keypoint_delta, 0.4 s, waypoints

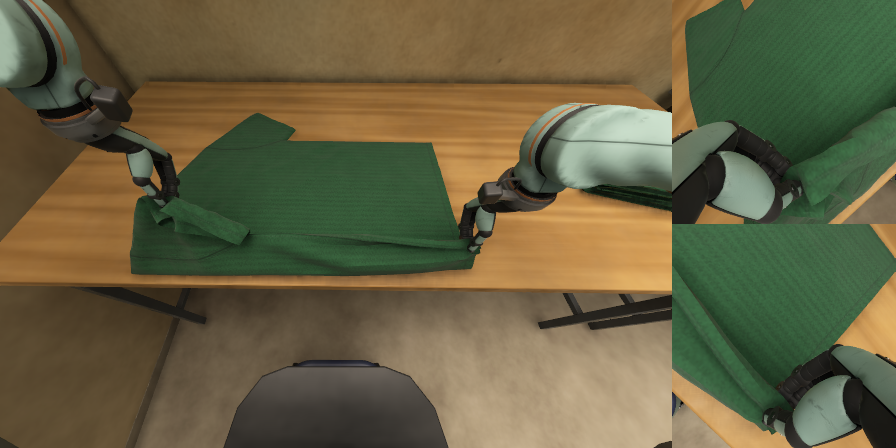R 239 356 177, 0 83 -56, 1 56 83, 0, tips 15 36 102, 18 49 105, 6 49 105. L -266 273 209, 0 82 -58, -1 -58 -82, 0, tips 15 -39 101, 18 -51 105, 5 -47 103. Base. Head 0 42. Camera 426, 0 85 53, 100 0 0

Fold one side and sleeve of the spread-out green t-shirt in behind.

R500513521500488486500485477t504532479i498475486m499487493 L501531557498483481498486478t503471480i498527486m500510495 E500500
